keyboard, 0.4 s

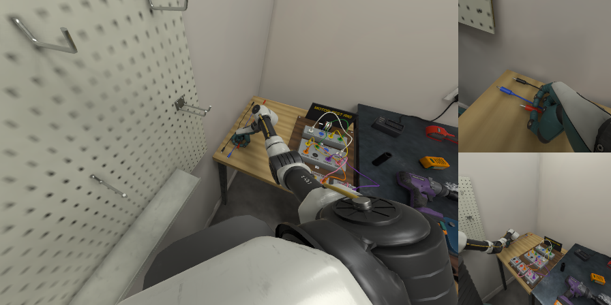R 55 667 529, -17 92 -35, -89 0 45, 0, tips 19 38 106, 22 59 107, 6 44 65, -10 41 58, -22 40 53. Base. Head -22 53. Camera 666, 0 81 59, 100 0 0

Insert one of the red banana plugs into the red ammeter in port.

> d31 r38 s7 i3 e6 l8 middle 0 1 -1 ring 0 1 -1 little -1 2 -2
